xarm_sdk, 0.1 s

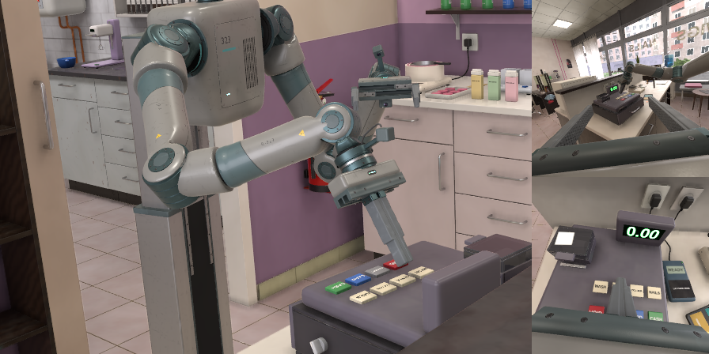R 771 -509 181, 53 -20 -83, -36 -93 0, 0. L 507 30 332, 42 -90 -7, -91 -42 0, 128. Camera 1315 -1749 708, -53 81 -26, 85 53 -8
right.set_servo_cartesian([771.1, -509.0, 180.9, -179.9, -34.4, -21.3])
right.set_gripper_position(0)
left.set_servo_cartesian([507.2, 30.0, 332.2, -179.2, -85.8, -65.9])
left.set_gripper_position(850)

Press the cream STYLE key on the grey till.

right.set_servo_cartesian([771.4, -509.9, 164.2, -179.8, -34.4, -21.3])
left.set_servo_cartesian([507.2, 29.9, 332.2, -178.8, -85.9, -66.3])
